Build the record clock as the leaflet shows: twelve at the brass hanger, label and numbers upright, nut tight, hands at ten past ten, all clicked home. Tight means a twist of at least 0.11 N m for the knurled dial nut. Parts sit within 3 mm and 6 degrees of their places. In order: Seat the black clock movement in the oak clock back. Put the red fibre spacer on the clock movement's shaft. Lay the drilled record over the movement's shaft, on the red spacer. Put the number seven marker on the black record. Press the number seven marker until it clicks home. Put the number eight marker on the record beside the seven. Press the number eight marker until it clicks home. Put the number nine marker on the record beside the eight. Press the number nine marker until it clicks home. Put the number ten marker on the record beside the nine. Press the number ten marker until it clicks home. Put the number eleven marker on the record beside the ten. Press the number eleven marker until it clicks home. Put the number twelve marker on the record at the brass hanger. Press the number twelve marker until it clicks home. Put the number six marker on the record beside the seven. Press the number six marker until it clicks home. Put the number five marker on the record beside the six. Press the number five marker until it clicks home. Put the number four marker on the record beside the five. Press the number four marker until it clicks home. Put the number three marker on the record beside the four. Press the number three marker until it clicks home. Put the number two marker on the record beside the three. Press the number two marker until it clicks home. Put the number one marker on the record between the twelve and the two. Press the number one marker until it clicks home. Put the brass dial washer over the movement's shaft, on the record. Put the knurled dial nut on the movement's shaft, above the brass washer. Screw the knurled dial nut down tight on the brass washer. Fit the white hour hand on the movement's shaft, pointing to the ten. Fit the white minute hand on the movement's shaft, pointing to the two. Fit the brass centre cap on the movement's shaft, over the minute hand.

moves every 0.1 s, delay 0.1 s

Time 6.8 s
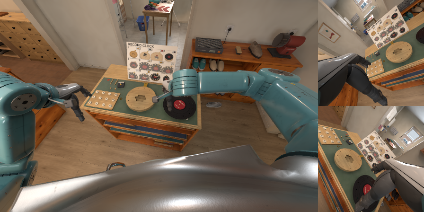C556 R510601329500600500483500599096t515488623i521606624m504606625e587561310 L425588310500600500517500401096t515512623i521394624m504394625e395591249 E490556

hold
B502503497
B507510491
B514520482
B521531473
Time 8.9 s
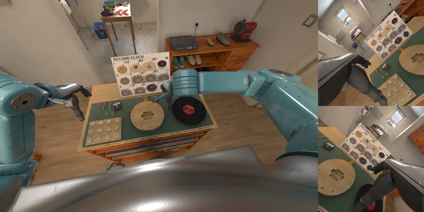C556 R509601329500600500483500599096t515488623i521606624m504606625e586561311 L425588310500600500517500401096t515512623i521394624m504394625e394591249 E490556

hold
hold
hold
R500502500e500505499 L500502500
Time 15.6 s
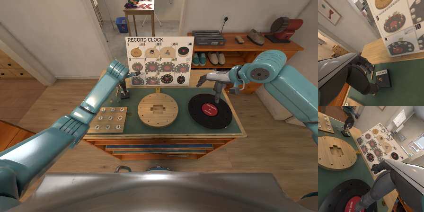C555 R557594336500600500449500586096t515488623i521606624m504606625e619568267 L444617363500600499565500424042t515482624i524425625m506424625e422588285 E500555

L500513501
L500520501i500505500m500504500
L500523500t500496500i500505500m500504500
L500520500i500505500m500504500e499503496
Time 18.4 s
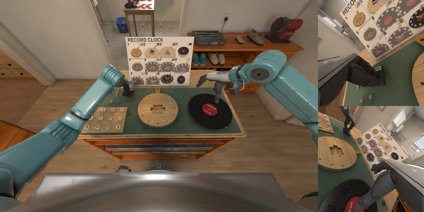C555 R557594336500600500449500586096t515488623i521606624m504606625e619568267 L452618360500600500520500402000t515460624i524449625m506448625e415589280 E500555

L517497492500532499500
L518498491500532499500
L517498492500531500500
L517499492500531500500
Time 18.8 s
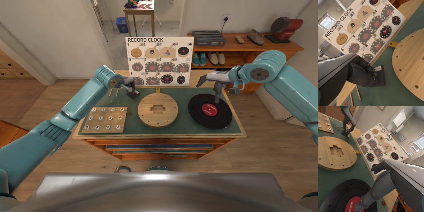C555 R557594336500600500449500586096t515488623i521606624m504606625e619568267 L460617356500600500473500404000t515460624i524449625m506448625e408587279 E500555

L517499492499532499500
L517499492499532499500
L517498492500531499500
L517499492500531499500
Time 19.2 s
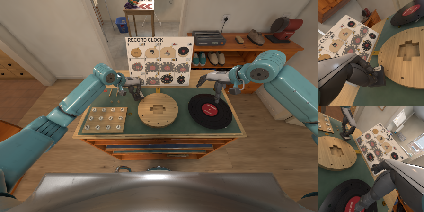C555 R557594336500600500449500586096t515488623i521606624m504606625e619568267 L467616353500600499433499426000t515460624i524449625m506448625e406584281 E500555

L517499492500532500500
L517498492500532500500
L518498492500531499500
L518499491500531500500
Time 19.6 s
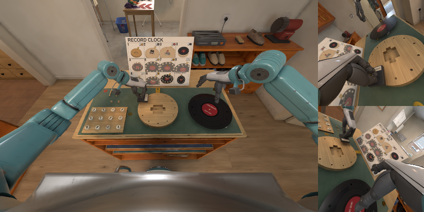C555 R557594336500600500449500586096t515488623i521606624m504606625e619568267 L474616349500600500407500463000t515460624i524450625m506448625e409581286 E500555

L517499491500532500500
L517499492500532500500
L518499492500532500500
L518499492500531500500
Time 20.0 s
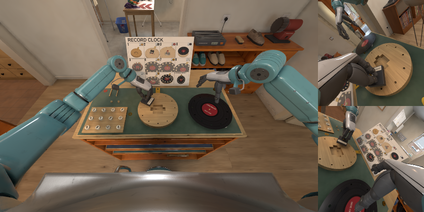C555 R557594336500600500449500586096t515488623i521606624m504606625e619568267 L482615346500600500400500509000t515460624i524450625m506448625e418577292 E500555

L517499492500531500500
L517500492500532500500
L518501491500532500500
L518501491500531500500
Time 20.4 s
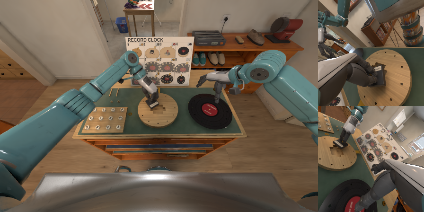C555 R557594336500600500449500586096t515488623i521606624m504606625e619568267 L489615342500600499415501553000t515460624i524450625m506448625e431571299 E500555

L516502492500530500500
L515504493500528500500
L512507494500522500500e533482503
L509508496501515500500e524486502
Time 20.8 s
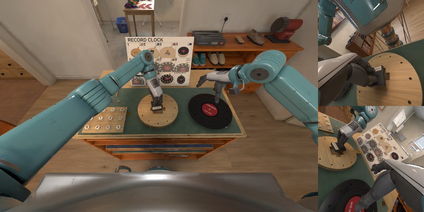C555 R557594336500600500449500586096t515488623i521606624m504606625e619568267 L496617339501600499444501583000t515460624i524450625m506448625e448564302 E500555

L504508499501507500500e515492500
L501507500e509496499
L500504500500500501500e503499500
Le501500500
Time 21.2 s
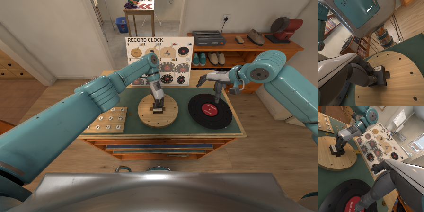C555 R557594336500600500449500586096t515488623i521606624m504606625e619568267 L497620338500600500453501588000t515460624i524450625m506448625e455560303 E500555

L500500500
hold
hold
hold
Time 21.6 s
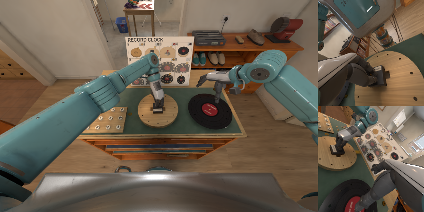C555 R557594336500600500449500586096t515488623i521606624m504606625e619568267 L498620338500600500452500588000t515460624i524450625m506448625e455560303 E500555

hold
L493500500
L486500500499500500500e485500503
L479500500498500500500e480498504
L476499500498500501500e478498504
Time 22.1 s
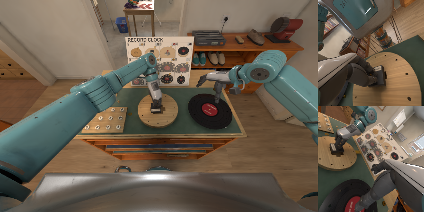C555 R557594336500600500449500586096t515488623i521606624m504606625e619568267 L494620338500600499453501588000t515460624i524450625m506448625e452560303 E500555

L474499500498500501500
L474499500497500501500
L476500500
L480501500498500501500
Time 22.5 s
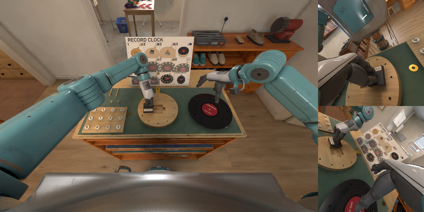C555 R557594336500600500449500586096t515488623i521606624m504606625e619568267 L483620338498600495453503588000t515460624i524450625m506448625e443560304 E500555

L487503500
L495505500
L499504499
hold
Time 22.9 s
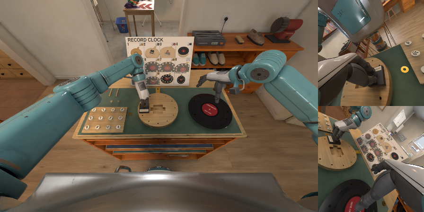C555 R557594336500600500449500586096t515488623i521606624m504606625e619568267 L478621338498600494452504588000t515460624i524450625m506448625e440561304 E500555

hold
L500501500
Li500501500m500502499
Lt500501499i500496501m500497500
Lt500510500i501489501m500489500
Lt500516501i501483501m500484501
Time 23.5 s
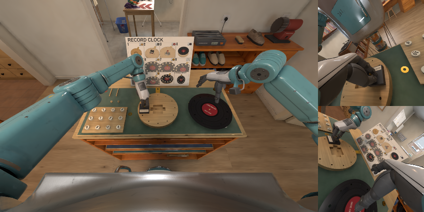C555 R557594336500600500449500586096t515488623i521606624m504606625e619568267 L478621338498600494452504588000t515460624i524449625m506446625e440561304 E500555

Lt500516501i501485501m500485501
Lt499514500i499488499m500492500
Lt499511500i499495500
Lt500503500i499498500
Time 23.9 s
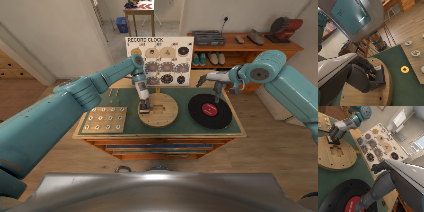C555 R557594336500600500449500586096t515488623i521606624m504606625e619568267 L478621338498600494452504588031t515477624i524431625m506431625e440561304 E500555

Lt500498500
hold
hold
Lt500499500
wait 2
L500492500t500506500i500494499m500494500
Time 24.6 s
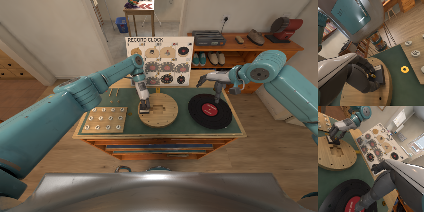C555 R557594336500600500449500586096t515488623i521606624m504606625e619568267 L478621338498600494452504588031t515476624i524430626m506430625e440561304 E500555

L500484500500499500500m500492500
L500478500500495500500m500495500
L500478500500488500500m500499500
L499485500501480500500
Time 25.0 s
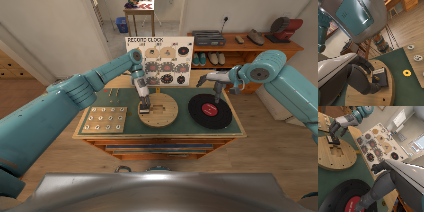C555 R557594336500600500449500586096t515488623i521606624m504606625e619568267 L478615338498600494448504585042t515482624i524425625m506424625e436560304 E500555

L499492500501473500500e463504493
L499497499500469500500
L500500499500467500500
R500500500 L500501499501467500500
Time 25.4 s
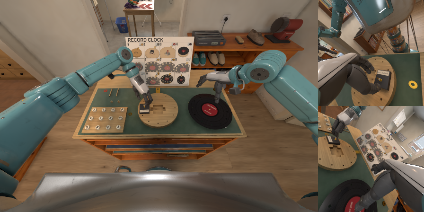C555 R557594336500600500449500586096t515488623i521606624m504606625e619568267 L478611338499600495419502558042t515482624i524424625m506424625e422561301 E500555

L499501499501468500500
L499501499501468500500
L500501499501468500500e472502485
L500501499501468500500
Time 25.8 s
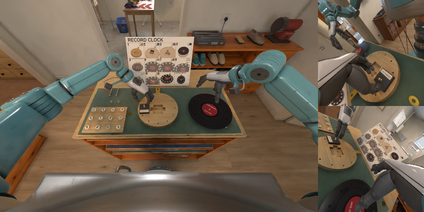C555 R557594336500600500449500586096t515488623i521606624m504606625e619568267 L478612337500600497401501515042t515482624i524424625m506424625e408565295 E500555

L500502499501468501500
L500502499500467500500
L500501499501468500500
L500501498501470500500
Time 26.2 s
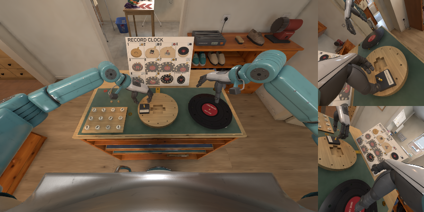C555 R557594336500600500449500586096t515488623i521606624m504606625e619568267 L478612337500600498405500468042t515482624i524424625m506424625e399566289 E500555

L500501498501473500500
L500500499500480500500
L500500500500487500500
L500501501500493500500
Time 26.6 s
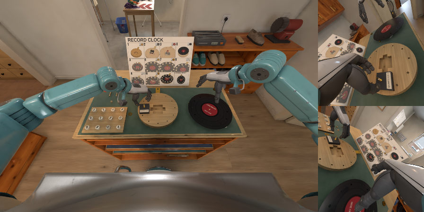C555 R557594336500600500449500586096t515488623i521606624m504606625e619568267 L478613337500600500422500438042t515482624i524424625m506424625e396567286 E500555

hold
L500500500
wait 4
L500505500t500495500i500504500m500505500
L500510499
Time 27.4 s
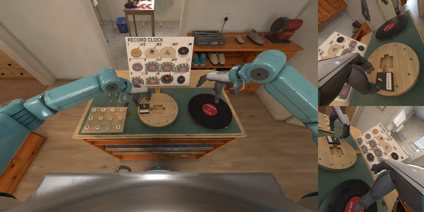C555 R557594336500600500449500586096t515488623i521606624m504606625e619568267 L478613337500600500424500435042t515482624i524424625m506424625e396568286 E500555

L501516498t500495500m500505500
L501518498t500496500i500503500m500505500
L501515499t500496500i500503500m500505500
L500510500i500503500m500505500
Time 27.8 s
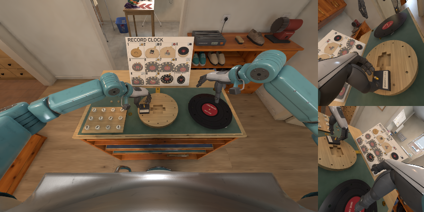C555 R557594336500600500449500586096t515488623i521606624m504606625e619568267 L478619336500600500424500435031t515476624i524429625m506431625e397570285 E500555

L500506500t500496500i500503500m500505500
Lt500496500i500503500m500505500
Lt500496500i500503500m500505500
Lt500496500i500503500m500505500
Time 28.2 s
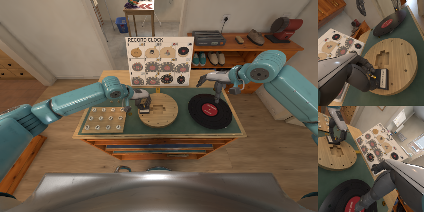C555 R557594336500600500449500586096t515488623i521606624m504606625e619568268 L478621336500600500424500435022t515472624i523433625m506437625e397572284 E500555

Lt500496500i500503500m500505500
Lt500496500i500503500m500505500
Lt500496500i500503501m500505500
Lt500495500i500503501m500505500
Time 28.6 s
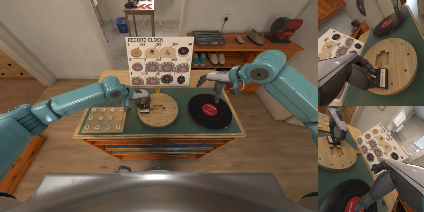C555 R557594336500600500449500586096t515488623i521606624m504606625e619568268 L478621336500600500424500435013t516468624i523437625m506443625e397572284 E500555

Lt500495500i500505500m500505500
Lt499495500i500506500
Lt499495500i500506500
Lt500495500i500506500
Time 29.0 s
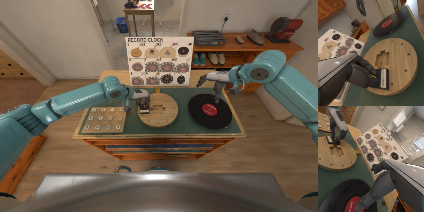C555 R557594336500600500449500586096t515488623i521606624m504606625e619568268 L478621336500600500424500435002t515463625i524442626m506449626e397572284 E500555

L500500500t500499499i500505499
L500498500t500495498i500502498m500503498
L500494500t500494498m500504498
L503487500t500495499i499501500m500503499
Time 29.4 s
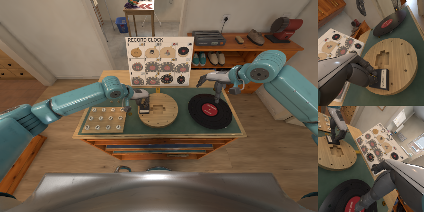C555 R557594336500600500449500586096t515488623i521606624m504606625e619568267 L478621336500600499424500435000t515461624i524446625m506449625e397571284 E500555

L509484500500501500500i499502500
L522486501e514495514
L533491501500502500500i499504499m500501500
L538498501500502500500
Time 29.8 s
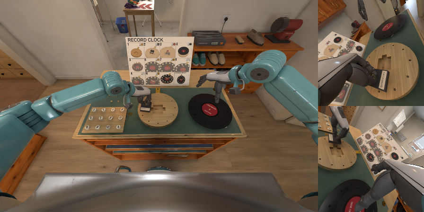C555 R557594336500600500449500586096t515488623i521606624m504606625e619568268 L483616336500600500424500436000t515459624i524445626m506452625e400570287 E500555

L536504501500502500500
L524510500
L512512500500501500500
L504511500
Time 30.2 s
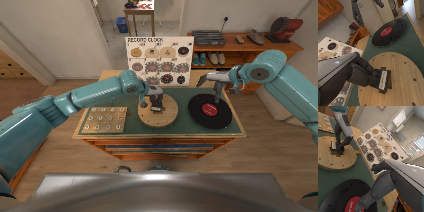C555 R557594336500600500449500586096t515488623i521606624m504606625e619568267 L496617337500600499422500438000t515459624i524445626m506452625e411572293 E500555

L501507500
L500503500
hold
hold
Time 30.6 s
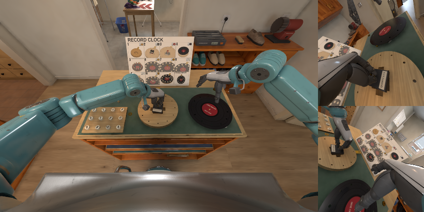C555 R557594336500600500449500586096t515488623i521606624m504606625e619568268 L498620337500600499421500438000t515459624i524445626m506452625e412573292 E500555

hold
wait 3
L500500500500499500500
L500499499500496501500
L499499497500494501500
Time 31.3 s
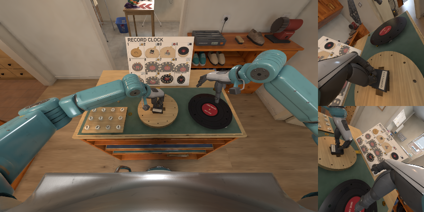C555 R557594336500600500449500586096t515488623i521606624m504606625e619568267 L498620337500600499422500437000t515459624i524445626m506452625e412573292 E500555

L499498496499491501500
L499499496499491501500
L499499497499493501500
L499500498499496501500
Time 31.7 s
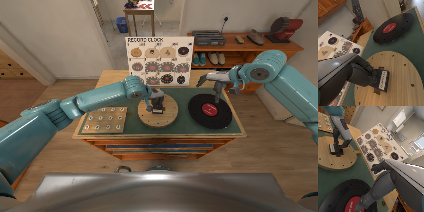C555 R557594336500600500449500586096t515488623i521606624m504606625e619568267 L497619335499600498430498428000t515459624i524445626m506452625e413574292 E500555

L500502499
L500503499
L500503500
L501502500
